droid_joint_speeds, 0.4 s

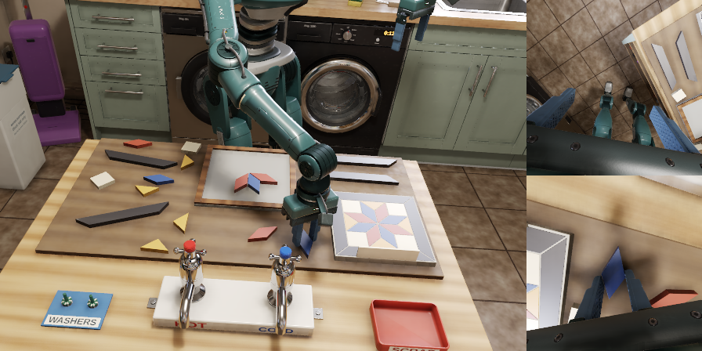R joints 61 35 -73 37 -105 71 20, 568 -401 831, 0 0 -100, -31 -95 1, 32. L joints 98 42 -89 111 97 -94 69, 416 148 1110, 0 0 -100, 0 -100 0, 110. Torso joints 489. Base. Camera 981 -984 1546, -54 57 -61, 69 72 5

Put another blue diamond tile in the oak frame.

[0.01, 0.04, 0.00, 0.07, 0.00, 0.03, 0.04, 0.76, 0.00, 0.00, 0.00, 0.00, 0.00, 0.00, 0.00, 0.00, 0.000, 0.000, 0.000, 0.000]
